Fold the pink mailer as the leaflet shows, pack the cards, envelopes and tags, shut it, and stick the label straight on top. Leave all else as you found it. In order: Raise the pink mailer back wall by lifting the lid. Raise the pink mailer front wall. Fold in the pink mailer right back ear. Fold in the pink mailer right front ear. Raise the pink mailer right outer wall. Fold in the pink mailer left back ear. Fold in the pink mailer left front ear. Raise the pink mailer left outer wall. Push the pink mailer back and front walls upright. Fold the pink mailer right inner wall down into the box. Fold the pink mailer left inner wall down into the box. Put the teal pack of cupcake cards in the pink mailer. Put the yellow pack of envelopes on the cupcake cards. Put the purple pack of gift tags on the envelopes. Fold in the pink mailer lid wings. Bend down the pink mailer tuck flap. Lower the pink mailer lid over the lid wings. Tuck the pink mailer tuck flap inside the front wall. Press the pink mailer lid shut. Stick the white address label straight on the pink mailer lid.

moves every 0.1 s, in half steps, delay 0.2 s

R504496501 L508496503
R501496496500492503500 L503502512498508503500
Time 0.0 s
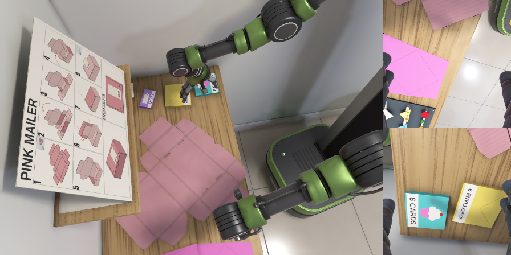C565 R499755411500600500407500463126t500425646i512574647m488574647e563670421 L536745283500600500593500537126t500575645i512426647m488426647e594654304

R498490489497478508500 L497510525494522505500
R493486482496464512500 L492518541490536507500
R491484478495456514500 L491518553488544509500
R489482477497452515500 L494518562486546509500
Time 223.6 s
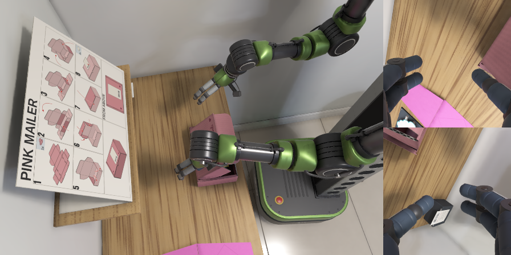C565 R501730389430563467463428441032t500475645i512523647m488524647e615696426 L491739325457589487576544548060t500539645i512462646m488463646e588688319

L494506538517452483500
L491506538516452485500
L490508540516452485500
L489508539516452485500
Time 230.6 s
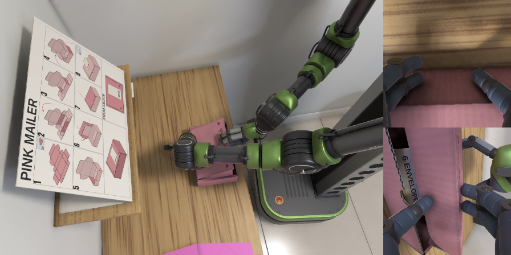C565 R524759357421560488441420491033t500474646i512524647m488524647e617712425 L489776350501600500499500600060t500539645i512462646m488463646e571695323

R516506502505500466500
R518506503507500460500m500499500
R519508501507500460500t500502499i500498499
R518516503507500463500
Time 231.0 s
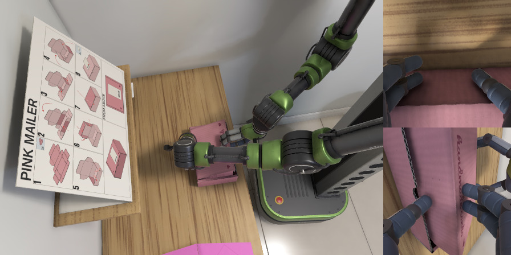C565 R526761357431572489429430489037t500472646i512527647m488527647e614712422 L489776350501600500499500600060t500539645i512462646m488463646e571695323

R516520502507500468500
R513524502505500474500t500501500m500497499
R510526503503500480500i500496499m500496499
R507526500
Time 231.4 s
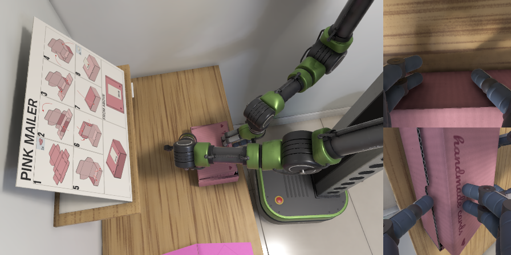C565 R529764357445583492418444487035t500475645i512526647m488526647e609711418 L489776349501600500499500600059t500539645i512462646m488463646e571695323

R504526501500500497500m500496499
R502524501500500503500i500496500m500496499
R502522501500500507500m500496499
hold
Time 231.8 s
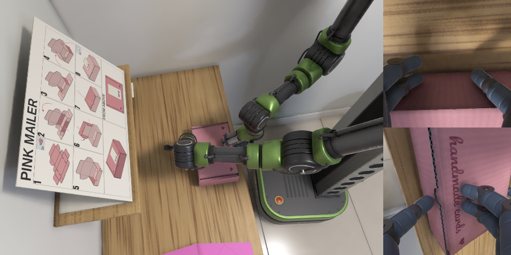C565 R529768357448585492416448487032t500475645i512524646m488525646e608711417 L489776349501600500499500600059t500539645i512462646m488463646e571695323

R502508501499500504500 L502496501
R502494501498500506500m500498500 L496494499
R502480501498500509500 L490486500
R504466501497500515500m500500501 L488470499
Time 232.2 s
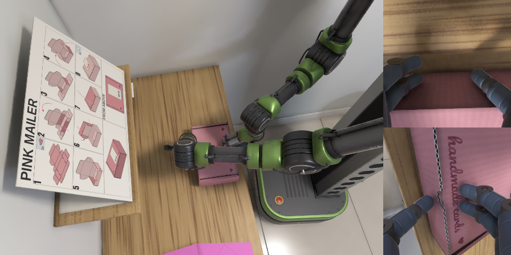C565 R529769357446584492417445487031t500475645i512523647m488522646e609711418 L489776349501600500499500600059t500539645i512462646m488463646e571695323

R507456500497500520500i500501500m500502501 L488454499
R512448501494500528500i500502500 L493436500
R513446502495500531500 L496422499
R512458501495500526500 L498414499
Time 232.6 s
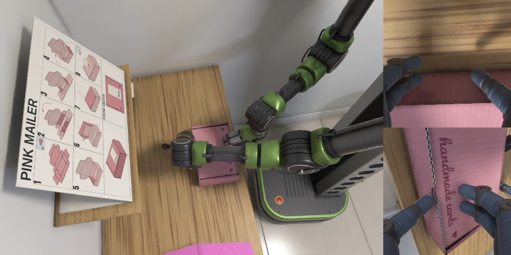C565 R530764357439578491423438488031t500475645i512523647m488523647e613712421 L486770349501600500499500600059t500539645i512462646m488463646e570695323

L498416499
R504488501 L500438500
hold
R502498501
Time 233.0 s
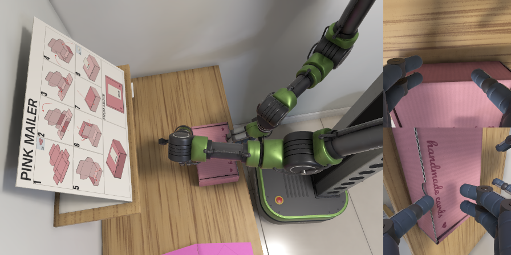C565 R531759358430571489430429489031t500475645i512524647m488523647e617712424 L486758349500600500499500600059t500539645i512462646m488463646e572696323

hold
hold
hold
hold
hold
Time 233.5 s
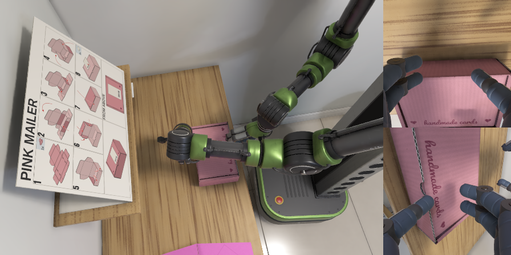C565 R531758358430571489430429489031t500475645i512524647m488523647e617712424 L486756349501600500499500600059t500539645i512462646m488463646e572696323

R485482537499500502500t500505500i500495500m500494500 L503500500
R470464575499502504500
R453454607497504508500i500495500
R442456622496506509500t500505500i500495500m500496500 L504500501
R434466626492508511500t500505499i500496499m500495499
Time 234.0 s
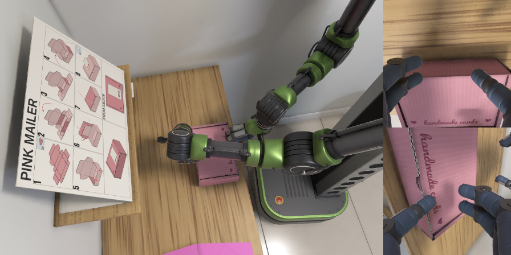C565 R528756363429570489431429490024t500479645i512520647m488519647e619712427 L486757349501600500499500600059t500539645i512462646m488463646e572696323

R427476625492510514500t500502500i500497500m500498500
R424486626491510516500t500505498i500495498m500495498
R423490625491508518500t500500501i500500501m500501500
R424490626493506520500
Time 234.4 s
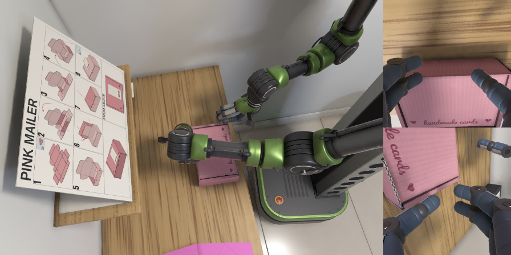C565 R518751383425565489435425495016t500483645i512516646m488515647e624712429 L486757349501600500499500600059t500539645i512462646m488463646e572696323

R428488628495506521500i500502501
R430482628496506522500
R430478628499508522500
R430478628501514523500
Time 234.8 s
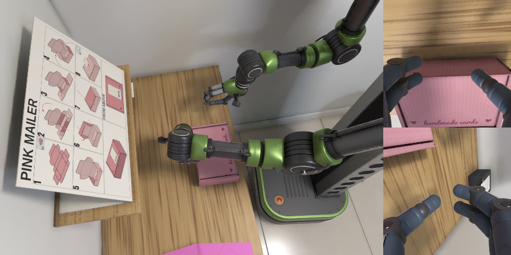C565 R506749402419557489442418501016t500483646i512516647m488515646e625712428 L486757349501600500499500600059t500539645i512462646m488463646e572696323

R434482620500520520500
R452490589501518516500
R472494551
hold
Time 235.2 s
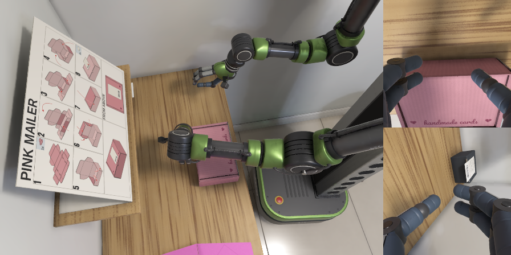C565 R495746421412548494452413505016t500483646i512516647m488516646e621712427 L486757349501600500499500600059t500539645i512462646m488463646e572696323

hold
R502496501500502500500
hold
hold
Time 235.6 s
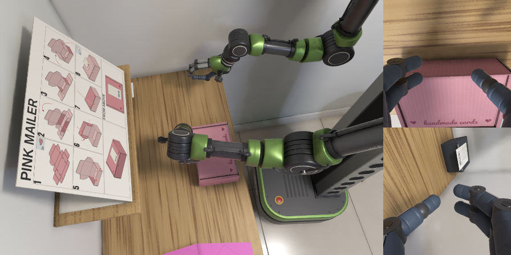C565 R493746426411546497454411506016t500483646i512516647m488516646e621712427 L486757349501600500499500600059t500539645i512462646m488463646e572696323

B500500501
B500500509
B500500525
B500500543
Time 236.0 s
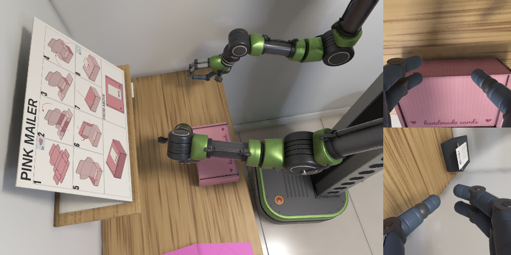C565 R493745425411546498454411506016t500483646i512516647m488516646e620712427 L486757349501600500499500600059t500539645i512462646m488463646e572696322

L502498497 B501500557
B501500565
B500499567
B500499563
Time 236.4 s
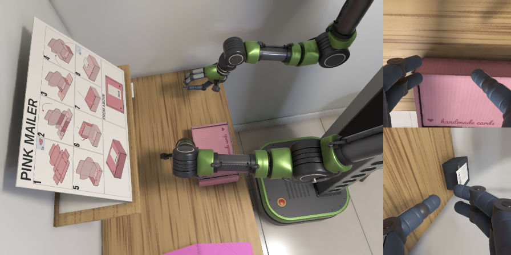C565 R487745405412546486454411500016t500483646i512516647m488516646e612712423 L491757329501600500486501599059t500539645i512462646m488463646e581696312

B500500553
B500500539
B500500521
hold
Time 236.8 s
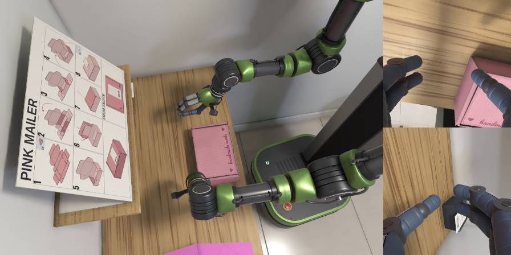C565 R484745378416546471454411492016t500483646i512516647m488516646e605712418 L500757303501600500469500595059t500539645i512462646m488463646e591696303

hold
hold
hold
hold
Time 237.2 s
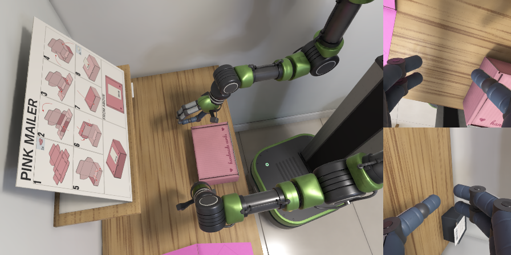C565 R484745375417546469454411491016t500483646i512516647m488516646e604712418 L502757300501600500467500594059t500539645i512462646m488463646e592696303

hold
R503504500 L503504500
R502514501e496516499 L502514501e496514499
R502526501e496528499 L502526501e496526499
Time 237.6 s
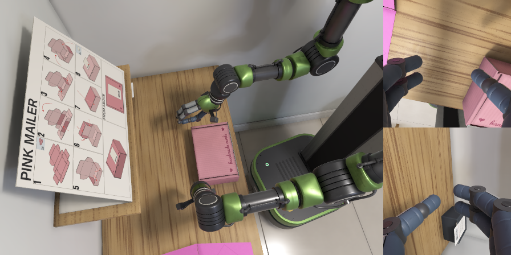C565 R484745375417546469454411491016t500483646i512516647m488516646e604712418 L502757300501600500467500594059t500539645i512462646m488463646e592696303

R502530501e496534499 L502528501e498532499
hold
L503508500
L503502500
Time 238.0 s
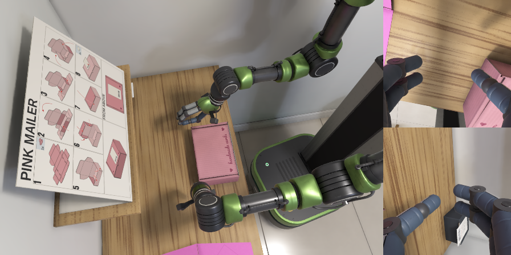C565 R484749375417546469454411491016t500483646i512516647m488516646e604716418 L502760300501600500467500594059t500539645i512462646m488463646e592700303

hold
hold
hold
R472504531501502506500
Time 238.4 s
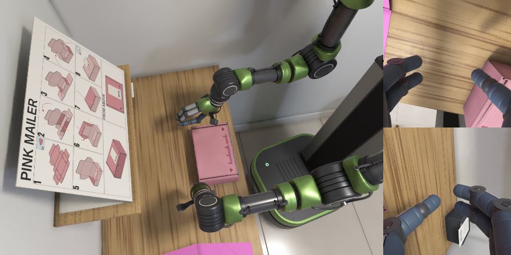C565 R484750375417546469454411491016t500483646i512516647m488516646e604717418 L502761300501600500467500594059t500539645i512462646m488463646e592700303

R444508563499506512500
R418510591500508517500
R408512604499510519500
R405512609500510520500
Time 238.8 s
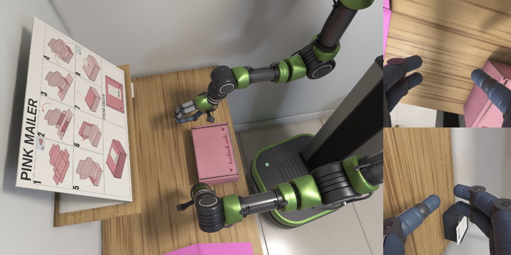C565 R477751382414542471458409492016t500483646i512516647m488516646e602717417 L502761300501600500467500594059t500539645i512462646m488463646e592700303

R404514610500512520500
R404514610500512520500
R402514609500512520500
R402512609500512520500
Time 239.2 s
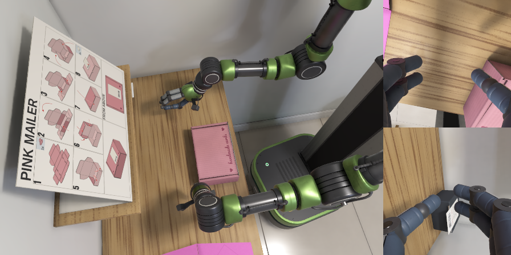C565 R462753399409533475468406495016t500483646i512516647m488516646e594716417 L502761300501600500467500594059t500539645i512462646m488463646e592700303

R403512607500510520500
R405512609499510519500
R408510604500510517500
R433506577500508513500
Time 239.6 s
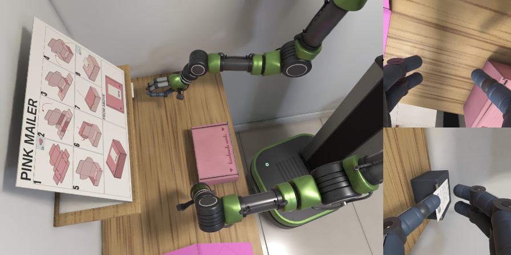C565 R447755415405523480477403496016t500483646i512516647m488516646e582714419 L502761300501600500467500594059t500539645i512462646m488463646e592700303

hold
R489500519
hold
hold
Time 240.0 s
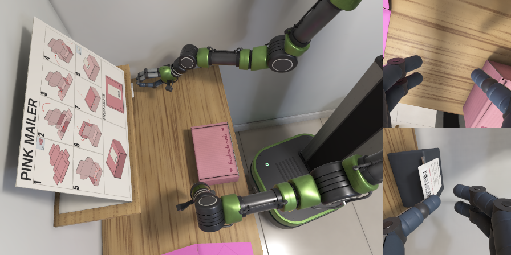C565 R438756425403518483483402497016t500483646i512516647m488516646e573712422 L502761300501600500467501594059t500539645i512462646m488463646e592700303

hold
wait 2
R501498498
R502496497
hold
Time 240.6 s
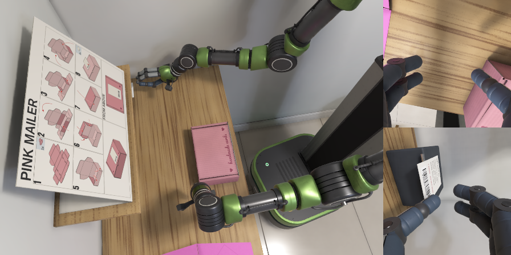C565 R438756425403518483483402497016t500483646i512516647m488516646e573712422 L502761300501600500467500594059t500539645i512462646m488463646e592700303

hold
hold
hold
R500520497
R497542498
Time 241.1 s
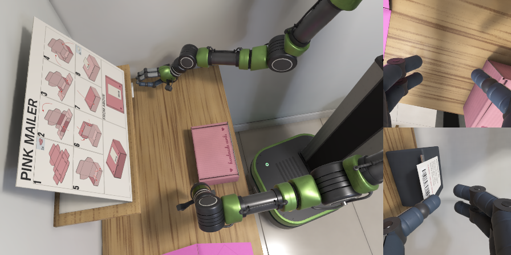C565 R438756425403518483483402497016t500483646i512516647m488516646e573712422 L502761300501600500467500594059t500539645i512462646m488463646e592700303

R491558496
R486560495500502500500
R479546495
R475532494
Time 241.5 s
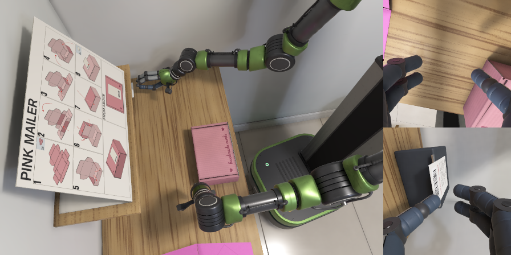C565 R436763425403517483483402497016t500483646i512516647m488516646e570711422 L502761300501600500467500594059t500539645i512462646m488463646e592700303

R472516494500500500500
R472506494
R473502493
R473498493
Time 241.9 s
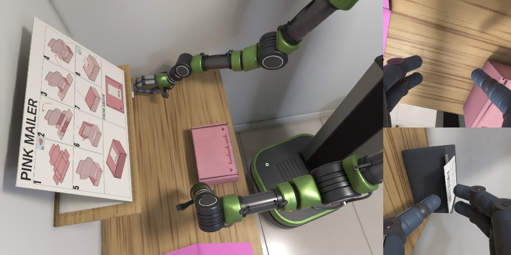C565 R432768424403517484483402497016t500483646i512516647m488516646e563708422 L502761300501600500467500594059t500539645i512462646m488463646e592700303

R475498494
R475496494
R482496497
hold
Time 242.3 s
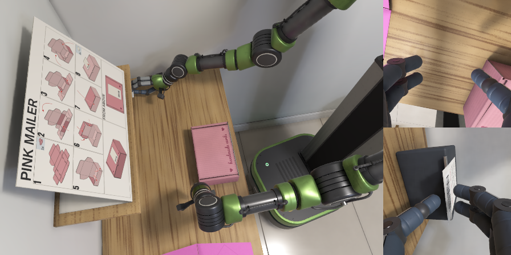C565 R428768423403518484483402497016t500483646i512516647m488516646e558705423 L502761300501600500467500594059t500539645i512462646m488463646e592700303

hold
hold
hold
Rt500506500i500495500m500495500
hold
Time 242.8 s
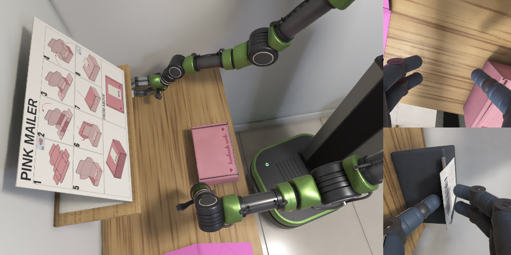C565 R426768423403518484483402497016t500483646i512516647m488516646e556704423 L502761300501600500467500594059t500539645i512462646m488463646e592700303

Rt500506500i500495500
Rt500506500i500495500m500495500
Rt500506500i500495500m500495500
Ri500495500m500495500
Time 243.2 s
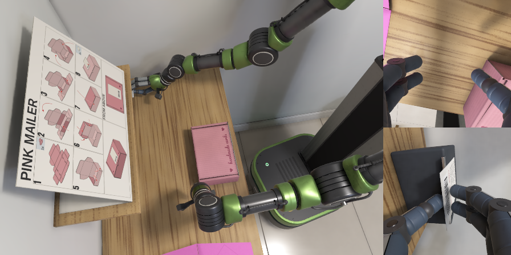C565 R426768423403518484483402497004t500490646i512511647m488511646e556704423 L502761300501600500467500594059t500539645i512462646m488463646e592700303

Ri500494500m500495500
Rt500507497i500495498m500496498
Rt500518490i500487493m500487493
Rt500528482i500480488m500480489
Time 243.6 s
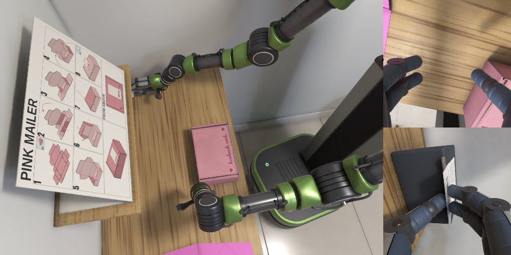C565 R426768423403518484483402497000t500492647i512508648m488508647e556704423 L502761300501600500467500594059t500539645i512462646m488463646e592700303

R506498499t500529480i500478487m500478488
R513496500t500528481i500477487m500478488
R519494501t500527482i500478488
R526494502t500526483
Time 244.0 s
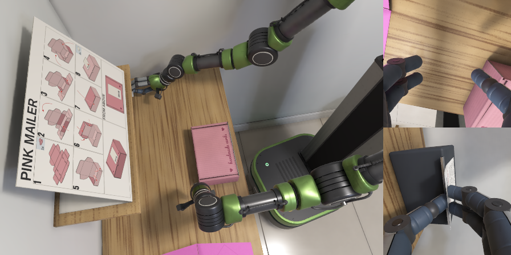C565 R426767423403517484483402497000t500495644i512507646m488507646e556704423 L502761300501600500467500594059t500539645i512462646m488463646e592700303

R534488505
R536484505500500497500t500525484i500477487
R538478506501500496500
R541476505502500494500
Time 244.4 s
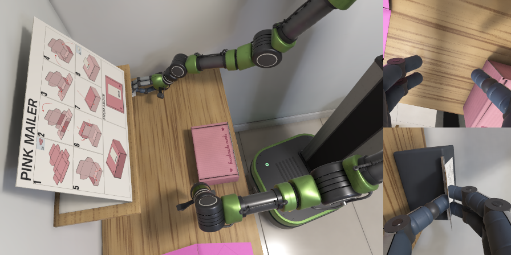C565 R430766424403518484482402497000t500496644i512507646m488507646e561707423 L502761300501600500467500594059t500539645i512462646m488463646e592700303

R542470507502500494500
R550462507502500491500
R553454509502500491500
R554450508501500488500
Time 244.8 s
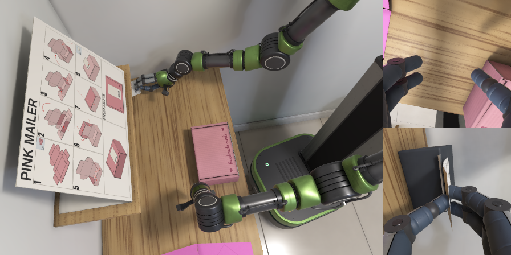C565 R436763425404522484479402496000t500496644i512507646m488507646e569710422 L502761300501600500467500594059t500539645i512462646m488463646e592700303

R554444508503500490500
R553434509502500487500
R554426510502500487500m500477487
R554420510502500487500
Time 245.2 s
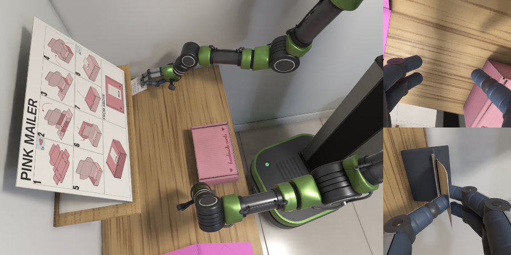C565 R444755426405528484472404496000t500496644i512507646m488507646e577713421 L502761300501600500467500594059t500539645i512462646m488463646e592700303

R547430507
R532452504502500494500
hold
Rt500524485
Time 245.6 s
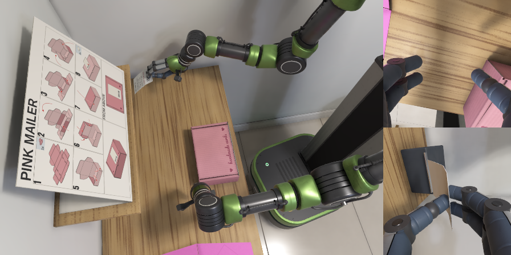C565 R451744427407534485467406495000t500496644i512507646m488507646e583715421 L502761300501600500467500594059t500539645i512462646m488463646e592700303

hold
hold
hold
R533480492498504489500 L487492540499506502500t500492500i500508500m500508500
